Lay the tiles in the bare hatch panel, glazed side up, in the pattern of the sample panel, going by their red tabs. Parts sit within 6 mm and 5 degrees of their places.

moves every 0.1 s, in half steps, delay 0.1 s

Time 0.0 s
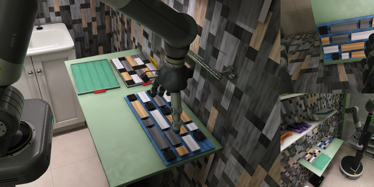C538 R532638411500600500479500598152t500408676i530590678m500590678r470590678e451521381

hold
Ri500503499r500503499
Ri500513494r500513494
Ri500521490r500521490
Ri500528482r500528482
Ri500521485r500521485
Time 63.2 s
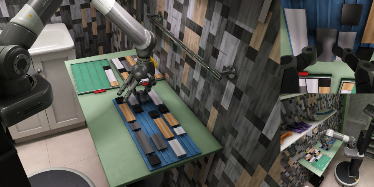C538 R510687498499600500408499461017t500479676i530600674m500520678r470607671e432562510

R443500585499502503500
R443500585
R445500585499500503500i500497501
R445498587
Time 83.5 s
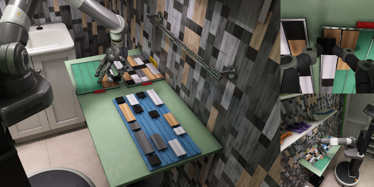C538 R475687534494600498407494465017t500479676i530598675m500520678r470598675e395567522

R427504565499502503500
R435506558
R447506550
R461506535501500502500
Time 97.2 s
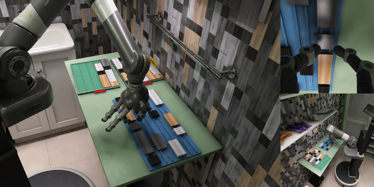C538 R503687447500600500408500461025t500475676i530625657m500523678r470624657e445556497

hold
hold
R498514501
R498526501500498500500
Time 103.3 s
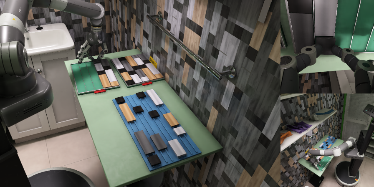C538 R442692584491600497406491466017t500478676i530599675m500519678r470601674e376587528

R501510497
R502506499
R504502501501500497500
R500502500503500490500
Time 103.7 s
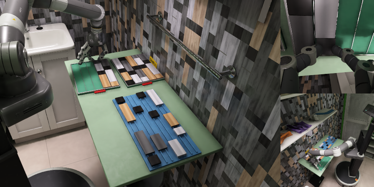C538 R442693583491600497406491466017t500479676i530599675m500519678r470601674e376588528

R496504499506500485500t500512496i500499500
R493504498504500488500t500508497i500506497m500487495r500506496
Rt500501499i500515491m500497498r500517489
Rt500497500i500516490m500504500r500518488
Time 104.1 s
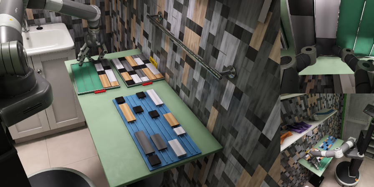C538 R442693583499600500406499466017t500478676i530599675m500519678r470601674e370588527

Rt500496500i500515490m500505500r500515490
Ri500513490m500505500r500508494
Rt500496501i500511491m500503500r500505495
Rt500496501m500501500r500505495
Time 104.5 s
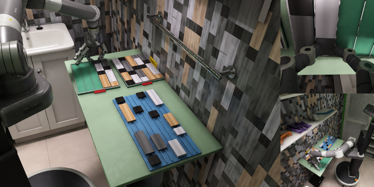C538 R442694583500600500406500466023t500477675i530618663m500523678r470619662e370588527

R500494500r500504496
R502486499r500503497
R511476488r500503497
R521472474t500501500r500503497
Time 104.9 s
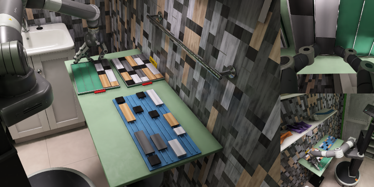C538 R442692583500600500406500466026t500474676i530625657m500524678r470620661e370587527

R534478457r500503497
R547484441500498500500r500503497
R557492427
R565496418
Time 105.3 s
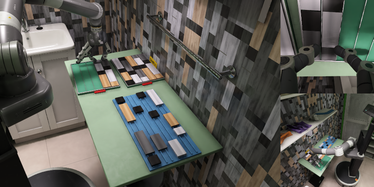C538 R449687574500600500406500465026t500474676i530625657m500524678r470617664e372581525

R566500414
R566500416r500506495
R564500416
R564500416500498500500
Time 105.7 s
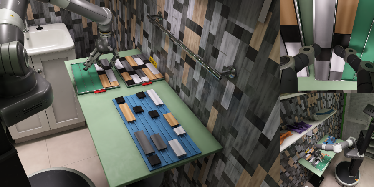C538 R463687556500600500406500465026t500474676i530625657m500524678r470616665e380575525

R566500414r500505496e549490500
R566500416r500505496e551492499
R566500416r500505496
R566500416r500505496
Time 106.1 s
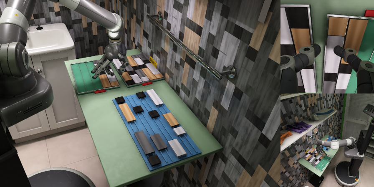C538 R478687537499600501407500464026t500474676i530625657m500524678r470620661e392572525

R566500416499498498500
R564500416
R564498416
R566498414r500502498
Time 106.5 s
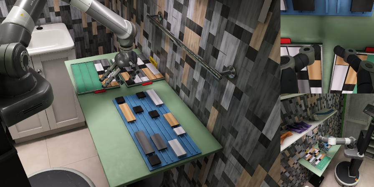C538 R493687518500600500407500463026t500474676i530625657m500524678r470623658e407570523

R566500414
R566500416500498500500
R566500416
R566500416
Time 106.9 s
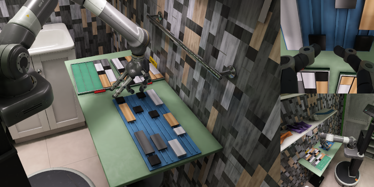C538 R507687499500600501407500463026t500474676i530625657m500524678r470623659e424569518

R564500416499500498500
R564500416r500503497
R566498416
R566498414
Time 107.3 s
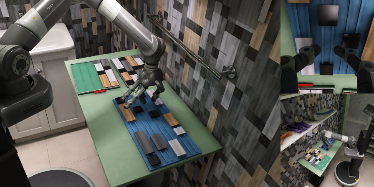C538 R522687480500600500407500462026t500474676i530625657m500524678r470623659e441570510

R566500416499498498500
R564500416
R564500416
R564500416
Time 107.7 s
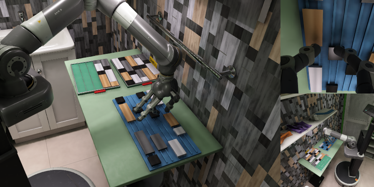C538 R537687461500600500408500461026t500474676i530625657m500524678r470622659e457574499

R557500425e555526449
R548500437e544524455
R534498457e531516466
R521498474
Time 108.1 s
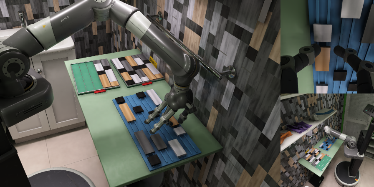C538 R549687445500600500408500461026t500474676i530625657m500524678r470622659e469579488

R511498488
R503500497500498500500
hold
hold
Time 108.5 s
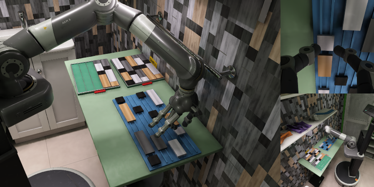C538 R552687441500600500408500461026t500474676i530625657m500524678r470622659e472580484

R499512503
R499524504
R501526502
R500518500t500505500m500496500r500502498
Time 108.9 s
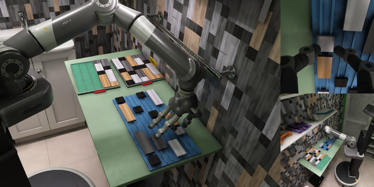C538 R552690442500600500408500460026t500474676i530625657m500524678r470622659e472582485

R498510501m500495500
R498504501499500498500t500505500
Rt500505500m500495500
Rt500505500m500495500
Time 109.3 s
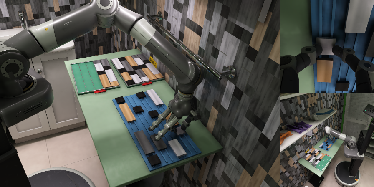C538 R552692442501600500408500460018t500478676i530625657m500520678r470621660e473583485

Rt500501500m500499500
Rt500505498i500498502m500492497r500502498
Rt500509496i500494505m500486494r500498502
Rt500512495i500493506m500482492r500494505
Ri500492506r500492506
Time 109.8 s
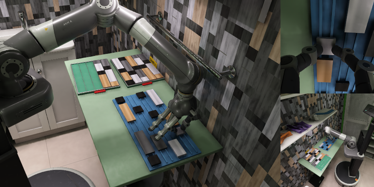C538 R552692442501600500408501460017t500479676i530623658m500519678r470620661e473583485

R500502500i500492506r500491506
R500498500i500492506r500493505
R500492500i500492505r500492505
R499484503i500492505r500492505
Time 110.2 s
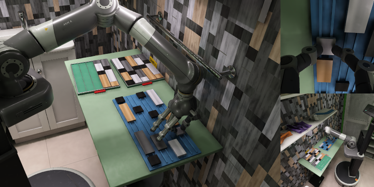C538 R552692441501600500408500460017t500479676i530614666m500519678r470611668e473583485

R489480510i500492505
R477480519i500492505r500494503
R459484533501502502500i500492505r500495502
R444490545499502503500
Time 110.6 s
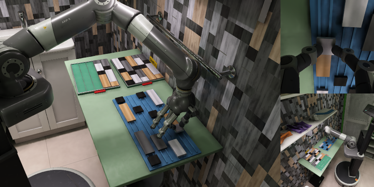C538 R550688444501600500408501460017t500479676i530604672m500519678r470603673e470579487

R430496556r500495502
R424498562499500503500r500495502
R419498566499502504500
R419500566
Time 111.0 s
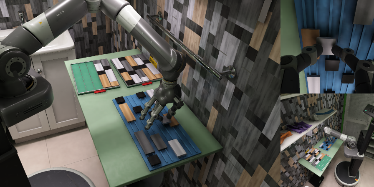C538 R535687456500600499408500461017t500479676i530599675m500519678r470597675e458573498

R421500565e428484550
R420500563499502503500e427488546
R418500564499502504500
R418500564
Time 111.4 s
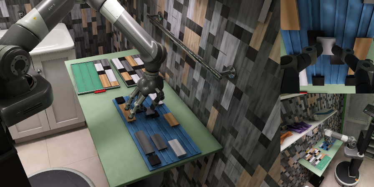C538 R517687470499600499407499463017t500479676i530599675m500519678r470595676e442568509

R421500565499500504500
R421500565498502505500
R421500565
R420500563
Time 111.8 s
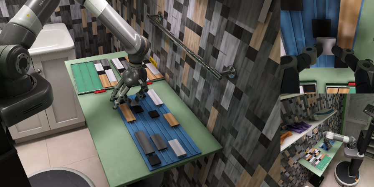C538 R499687484496600498407496464017t500479676i530599675m500519678r470595676e424565516

R420500563499500503500
R420500563499502504500
R421500565
R421500565
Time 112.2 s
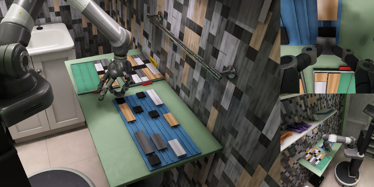C538 R481687499495600497407494465017t500479676i530599675m500519678r470595676e405563519

R418502564499502503500
R422502563
R430504556499500504500
R442506546
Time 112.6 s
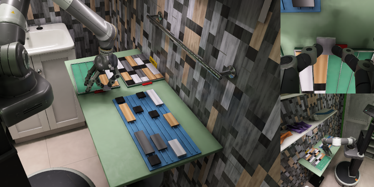C538 R463687513494600497406493466017t500479676i530599675m500519678r470595676e386563519

R460508533
R474506522
R489502510
R497500503
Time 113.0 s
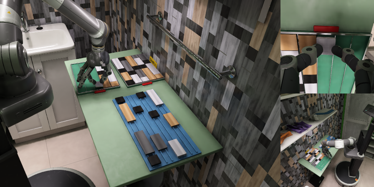C538 R453689521493600497406492466017t500479676i530599675m500519678r470595676e377564519

R500500500501502502500
hold
R502500499500500500500
hold
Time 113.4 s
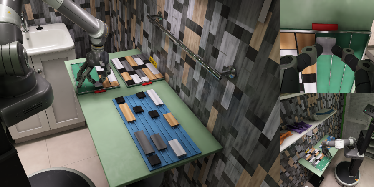C538 R453689522492600497406491467017t500479676i530599675m500519678r470595676e378564519

R501510497
R501520496
R501520496
R502512495
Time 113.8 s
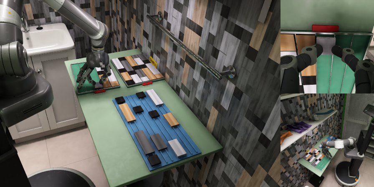C538 R453691521492600497406491466017t500479676i530599675m500519678r470595676e378565520

R503506497
R504504499
R502504499504500492500
R497504499506500485500i500500499
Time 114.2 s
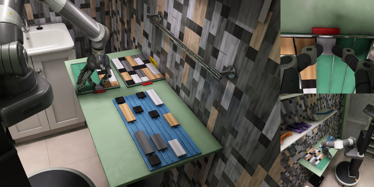C538 R454693521492600497406492466017t500479676i530599675m500520678r470595676e379566521

R495504498504500488500t500507497i500507496m500486495r500508497
Rt500500499i500515491m500496498r500517491
R499502498499500498500t500496500i500519488m500502500r500522487
Rt500495500i500516489m500504500r500517489
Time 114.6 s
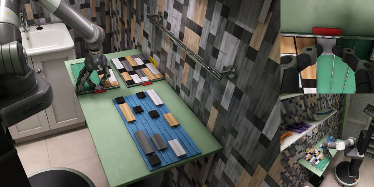C538 R453694520500600500406500466017t500479676i530604672m500520678r470602673e374566519

Ri500513490r500515489
Rt500495501i500509492r500509492
R503500501t500495501m500501500
Ri500502498r500504497
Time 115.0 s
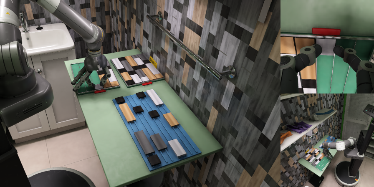C538 R453694520500600500406500466023t500477675i530623659m500523678r470622660e373566519

R502492499t500495501r500503497
R504484499t500494502i500503497r500505496
R509478489t500496501i500505496r500502498
R517474477500498500500t500501500
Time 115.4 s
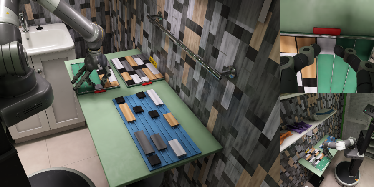C538 R453692520500600500406500466027t500473676i530621660m500523678r470623658e373565519

R531478462
R542486445i500503497
R553492433
R559498427500498500500
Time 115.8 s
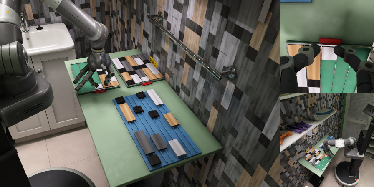C538 R460687512500600500406500465027t500473676i530624658m500523678r470625657e379561518

R561500424t500501500i500503497
R561500424
R560500422
R560500422500498500500
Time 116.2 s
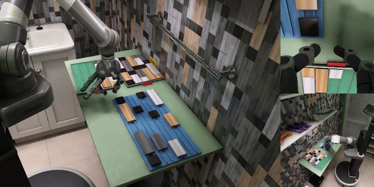C538 R473687495500600500407500464026t500474676i530622659m500523678r470625657e397559517

R561500424
R562500423e581508489
R562498422
R561500424499498498500
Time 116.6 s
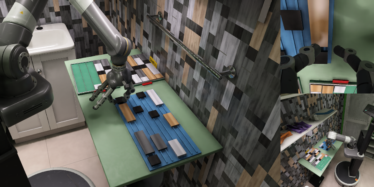C538 R487687478500600500407500463025t500474676i530622659m500523678r470625657e417559515

R561500424
R561498424
R561500424500498500500
R560500422
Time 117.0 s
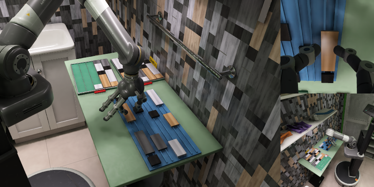C538 R500687461500600500407500462025t500474676i530622659m500523678r470625657e435561508

R560500422
R561498424499500498500
R561500424499498498500
R559500425
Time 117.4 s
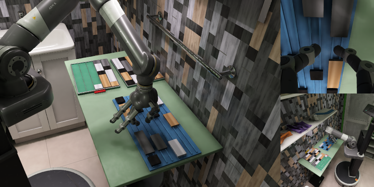C538 R514687444500600500408500461025t500475676i530622659m500523678r470625657e452564498

R553500433
R544498445
R531500460499498498500
R519500475
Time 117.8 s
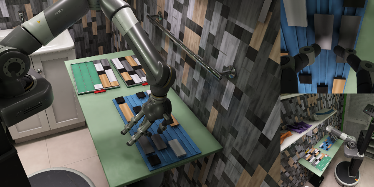C538 R526687429499600500408500461025t500475676i530622659m500523678r470625657e464568487

R509498489
hold
R501500502
hold
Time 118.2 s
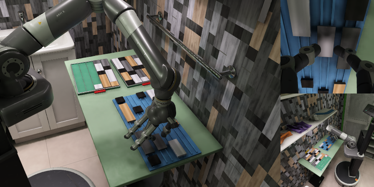C538 R528687425500600500408500460025t500475676i530622659m500523678r470625657e466569485

R500500500
hold
R500506500
R500520500500502500500
R500526500
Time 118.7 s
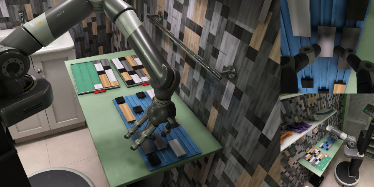C538 R528688425500600500408500460025t500475676i530622659m500523678r470625657e467569485

R499522498
R499512498t500505500i500503498m500495500
R498506501
Rt500505500m500495500
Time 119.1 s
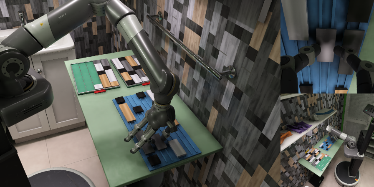C538 R528692425500600500408500461024t500475676i530623659m500523678r470625657e468572485

Rt500505500m500495500
R500502500t500505500m500495500
Rt500501500m500494500
Rt500505498i500499501m500493497r500499501
R500504500t500509496i500494505m500487494r500493506
